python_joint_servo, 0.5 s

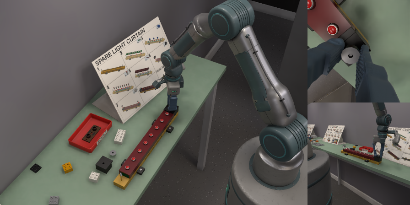R joints 24 38 109 0 33 126, 507 -211 65, 0 0 -100, 49 -87 0, 24. Torso joints 245. Base. Camera 75 899 1276, 30 -64 -71, -91 -42 0
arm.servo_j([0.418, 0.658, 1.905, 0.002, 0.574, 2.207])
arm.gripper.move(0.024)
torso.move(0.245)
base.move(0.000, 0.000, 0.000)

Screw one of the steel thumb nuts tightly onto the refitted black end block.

arm.servo_j([0.421, 0.652, 1.917, -0.013, 0.575, 2.743])
arm.gripper.move(0.000)
